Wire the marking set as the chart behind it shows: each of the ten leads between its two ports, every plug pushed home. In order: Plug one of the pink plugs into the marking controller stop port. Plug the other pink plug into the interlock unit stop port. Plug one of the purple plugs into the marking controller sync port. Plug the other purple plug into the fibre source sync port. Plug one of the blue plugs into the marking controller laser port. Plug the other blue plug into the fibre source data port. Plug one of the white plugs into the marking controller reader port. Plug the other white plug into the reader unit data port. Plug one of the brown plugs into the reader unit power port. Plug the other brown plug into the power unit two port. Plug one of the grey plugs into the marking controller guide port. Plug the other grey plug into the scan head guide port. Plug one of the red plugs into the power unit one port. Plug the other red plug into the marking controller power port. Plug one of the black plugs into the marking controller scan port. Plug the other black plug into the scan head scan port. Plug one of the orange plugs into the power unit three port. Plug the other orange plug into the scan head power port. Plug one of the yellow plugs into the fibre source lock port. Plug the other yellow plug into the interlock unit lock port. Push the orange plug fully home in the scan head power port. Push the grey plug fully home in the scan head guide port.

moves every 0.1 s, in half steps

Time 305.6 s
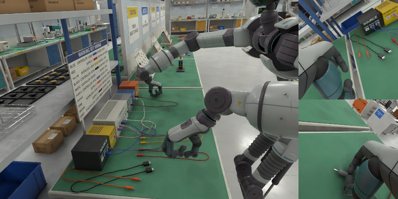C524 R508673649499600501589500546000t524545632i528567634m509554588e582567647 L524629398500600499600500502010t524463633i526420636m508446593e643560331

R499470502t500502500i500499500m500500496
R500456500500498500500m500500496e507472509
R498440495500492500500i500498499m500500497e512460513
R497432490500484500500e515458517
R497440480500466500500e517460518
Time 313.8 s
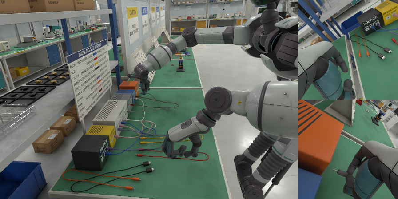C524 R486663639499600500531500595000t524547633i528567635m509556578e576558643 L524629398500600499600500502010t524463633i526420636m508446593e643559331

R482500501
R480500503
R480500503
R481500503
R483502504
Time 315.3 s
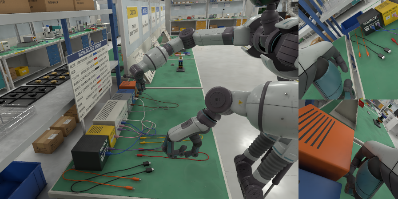C524 R478663641500600501531499595000t521549632i528567636m509556578e570560637 L524629398500600499600500502010t524463633i526420636m508446593e643560332

R473500502
Rt505510496i502489494
hold
hold
Rt507507497i500491496
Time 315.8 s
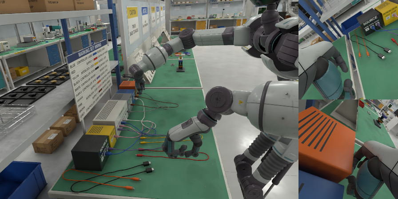C524 R477662641500600501531499595000t517549633i529568636m509556579e569560636 L524629398500600499600500502010t524463633i526420636m508446593e643560331

Rt508505498i500493497m500499502
Rm500499504
R484504498t509504498i501495498m500499506
R481504499m500500506
Rm500500505
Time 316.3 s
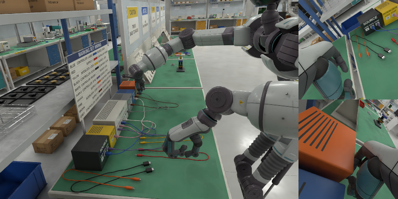C524 R476663641500600501530499595000t516548633i528568636m509554586e569560636 L524629398500600499600500502010t524463633i526420636m508446593e643560331

R478502500t509504498
R478502500
hold
hold
Rt510506498i501493497
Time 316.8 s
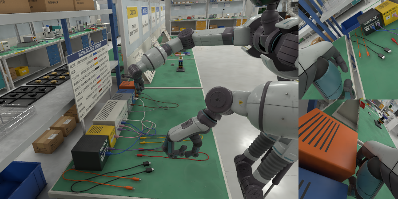C524 R475662641500600501530499595000t515547633i528568636m509554588e568560635 L524629398500600499600500502010t524463633i526420636m508446593e643560331

R488506502
hold
R486506503
R484506502
R484506502
R484506502
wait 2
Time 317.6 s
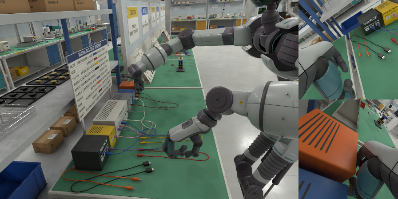C524 R475662641500600501530499595000t514547633i527568637m509554588e568561634 L524629398500600499600500502010t524463633i526420636m508446593e643560331

R496506500
R503506499t511508498i502492496
R503506499
hold
hold
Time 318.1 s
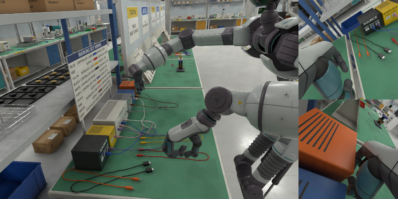C524 R476662641500600501530499595000t517547633i529568637m509554588e569560636 L524629398500600499600500502010t524463633i526420636m508446593e643560331

R498506499
R497502501
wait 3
Rt506507497i500494496m500500499
R497504501t502503499i500497499
R499506502t500499500i501500500m500500501
R500508500i500501500m500500501
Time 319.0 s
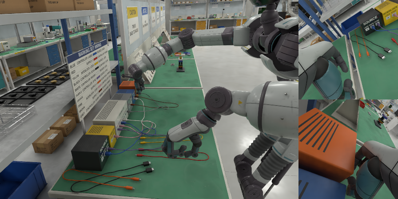C524 R476662641500600501530499595000t517546634i528567637m509554587e569560636 L524629398500600499600500502010t524463633i526420636m508446593e643560331

Ri500501500
Rt501499500i500502500
Rt501497500i500503500
Rt502493501i499508500m500500501
Rt505489500i498511499m500500503
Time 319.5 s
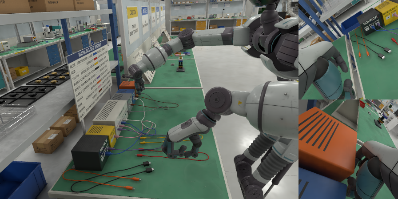C524 R476663641500600501530499595000t517544633i529570636m509554588e569561636 L524629398500600499600500502010t524463633i526420636m508446593e643560331

Rt507488500m500500503
Rt506494500m500500503
Rt503500500i499501500
R500500500t500504500
Rt500503500
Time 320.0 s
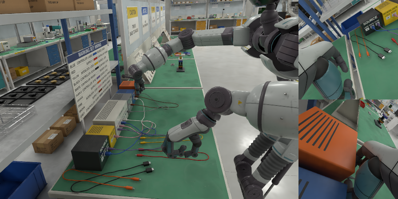C524 R476663641500600501530499595012t524535633i526580636m509554592e569561636 L524629398500600499600500502010t524463633i526420636m508446593e643560331

R500500500
R503492499
R506484500
R518468499m499500501
R535454495
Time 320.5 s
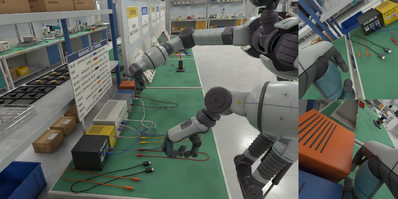C524 R477661641500600501530499595011t524537633i526580636m509554592e571559638 L524629398500600499600500502010t524463633i526420636m508446593e643560331

R564450491e551460551
R593460490500496500500e569460564
R611466491498482499500e592462578
R620468497498464499500e613464584
R615462503498446499500e630464583
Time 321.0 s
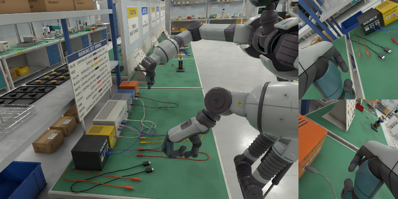C524 R500649638499600501518499598010t524537633i526580636m508554593e591549655 L524629398500600499600500502010t524463633i526420636m508446593e643560331

R607462507498434499500e642470577
R602464509499428497500
R598464507499428497500
R594460508498428499500
R592462507498430499500
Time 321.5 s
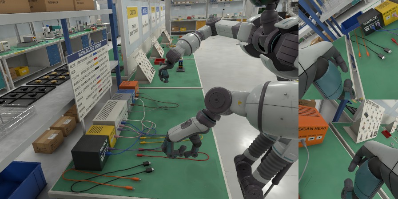C524 R527639640499600500456499590010t524537633i526580636m508554593e631545673 L524629398500600499600500502010t524463633i526420636m508446593e643560331

R591464509498432499500
R589466508498434499500
R585466508497434501500
R585466508497434501500
R572470509497444501500
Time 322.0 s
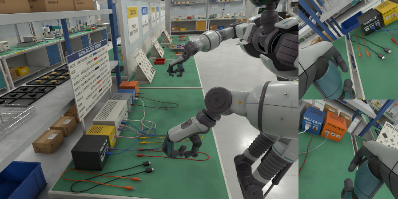C524 R547631641500600500416499554010t524537633i526580636m508554593e678555674 L524629398500600499600500502010t524463633i526420636m508446593e643560331

R551478508498460499500
R528488505498478499500
hold
hold
R497502501498500499500
